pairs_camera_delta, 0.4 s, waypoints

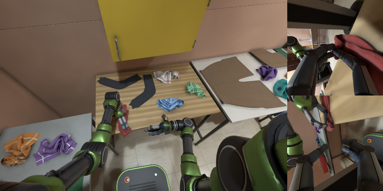R 34 230 793, -88 34 33, 47 47 75, 34, tips 0 -26 145, 12 25 147, -12 25 146. L -121 226 837, 41 91 -5, -22 16 96, 0, tips 0 4 141, 12 -8 145, -12 -8 145. Base. Head -9 54. Camera 1622, 0 -58 -81

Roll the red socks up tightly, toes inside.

R: position x=+0 y=+0 z=+0 grip=+1 thumb thumb_x=+0 thumb_y=+0 thumb_z=+0 index index_x=+0 index_y=+0 index_z=+0 middle middle_x=+0 middle_y=+0 middle_z=+0 | L: position x=-3 y=-3 z=+2 rotation rx=+5.7 ry=-2.4 rz=+1.7 thumb thumb_x=+0 thumb_y=-22 thumb_z=-15 index index_x=+0 index_y=+23 index_z=-12 middle middle_x=+0 middle_y=+21 middle_z=-11 | base forward=+0 left=+0 turn_left=+0.0 | head pan=+0.0 tilt=-0.1
